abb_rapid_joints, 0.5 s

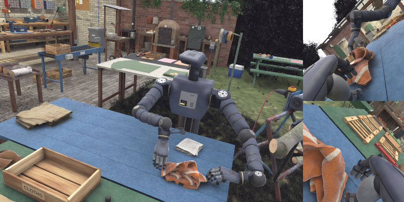R joints 69 10 -64 74 38 -74 41, 663 25 854, 3 1 -100, 96 27 3, 40, tips 15 20 124, 21 75 125, 4 74 125, -13 75 121, -28 77 109. L joints 59 40 -52 36 142 -86 -98, 628 283 833, 13 -66 -74, -15 72 -67, 32, tips 15 -24 124, 21 -70 125, 4 -71 126, -12 -71 122, -27 -73 109. Torso joints 588. Base. Camera 1618 286 1621, -87 -33 -38, -38 92 9
T_ROB_R: MoveAbsJ [69.0,9.7,-64.3,74.4,38.3,-74.4,41.4], vmax, fine, tool0;
T_ROB_R: g_MoveTo 39.9;
T_ROB_R: Set_thumb [14.7,19.6,124.2];
T_ROB_R: Set_index [21.0,74.5,125.4];
T_ROB_R: Set_middle [3.9,74.4,125.4];
T_ROB_R: Set_ring [-12.7,75.3,121.4];
T_ROB_R: Set_little [-28.0,76.8,109.0];
T_ROB_L: MoveAbsJ [59.2,39.7,-51.5,36.2,142.2,-86.3,-98.4], vmax, fine, tool0;
T_ROB_L: g_MoveTo 31.7;
T_ROB_L: Set_thumb [14.7,-23.7,124.3];
T_ROB_L: Set_index [20.9,-70.2,125.1];
T_ROB_L: Set_middle [3.9,-70.6,125.6];
T_ROB_L: Set_ring [-12.3,-70.7,121.6];
T_ROB_L: Set_little [-27.4,-72.7,109.3];
Set_torso [588.2];
Set_base [0.0,0.0,0.0];

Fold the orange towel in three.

T_ROB_R: MoveAbsJ [67.3,7.4,-65.4,71.6,35.6,-73.3,43.8], vmax, fine, tool0;
T_ROB_R: Set_thumb [14.8,19.2,124.3];
T_ROB_R: Set_index [21.0,74.8,125.9];
T_ROB_R: Set_middle [3.9,74.6,125.5];
T_ROB_R: Set_little [-27.9,76.6,109.0];
T_ROB_L: MoveAbsJ [57.9,38.2,-51.0,40.0,141.1,-81.9,-96.9], vmax, fine, tool0;
T_ROB_L: g_MoveTo 31.8;
T_ROB_L: Set_thumb [14.8,-23.4,124.4];
T_ROB_L: Set_index [20.9,-70.1,126.0];
T_ROB_L: Set_middle [3.8,-70.8,125.6];
T_ROB_L: Set_ring [-12.4,-70.7,121.7];
T_ROB_L: Set_little [-27.3,-72.6,109.3];
